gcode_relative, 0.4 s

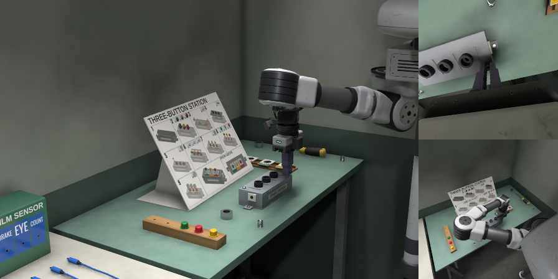R 567 -31 66, -1 0 -100, -5 -100 0, 9. Camera -208 1552 675, 54 -80 -28, -83 -56 -1

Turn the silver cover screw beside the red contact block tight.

G91 G1 X0.0 Y0.1 Z0.0 A-0.7 B0.0 C-50.9 S0.4
